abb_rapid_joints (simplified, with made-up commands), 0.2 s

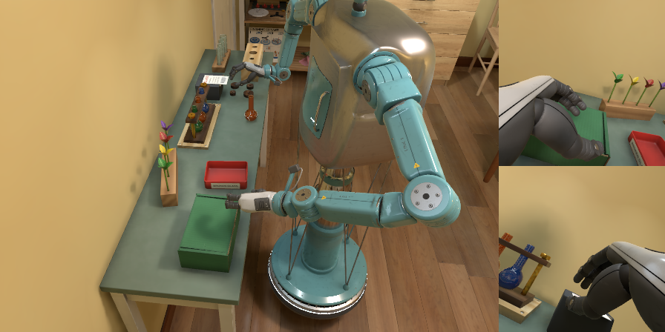R joints 5 76 -83 75 89 83 14, 310 -540 101, 83 13 -54, 56 -20 81, 23, tips 15 28 124, 21 66 125, 4 66 125. L joints -9 74 -29 120 -26 -6 147, 387 238 175, 20 -80 -57, -98 -21 -6, 56, tips 15 -11 125, 21 -82 125, 4 -82 125. Torso joints 435. Base. Camera 485 988 962, -11 -74 -67, -99 16 0
T_ROB_R: MoveAbsJ [5.2,75.6,-82.6,74.6,89.0,83.5,14.4], v10, fine, tool0;
T_ROB_R: g_MoveTo 23.5;
T_ROB_R: Set_thumb [15.1,27.6,124.0];
T_ROB_R: Set_index [21.5,65.8,125.2];
T_ROB_R: Set_middle [4.4,66.3,125.2];
T_ROB_L: MoveAbsJ [-8.5,73.9,-28.9,120.4,-26.4,-6.1,146.9], v10, fine, tool0;
T_ROB_L: g_MoveTo 55.6;
T_ROB_L: Set_thumb [15.0,-11.3,124.5];
T_ROB_L: Set_index [20.7,-81.6,124.9];
T_ROB_L: Set_middle [4.0,-82.2,125.5];
Set_torso [435.0];
Set_base [0.0,0.0,0.0];

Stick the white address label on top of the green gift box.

T_ROB_R: MoveAbsJ [3.6,69.9,-82.1,60.6,89.0,87.4,18.3], v300, fine, tool0;
T_ROB_R: Set_thumb [15.3,27.5,124.0];
T_ROB_R: Set_index [21.4,65.9,125.1];
T_ROB_R: Set_middle [4.4,66.3,125.1];
T_ROB_L: MoveAbsJ [-8.6,73.9,-28.9,120.3,-26.4,-6.1,146.9], v10, fine, tool0;
T_ROB_L: g_MoveTo 55.5;
T_ROB_L: Set_thumb [14.8,-12.0,124.3];
T_ROB_L: Set_index [20.7,-81.8,124.9];
Set_base [0.0,0.1,0.0];
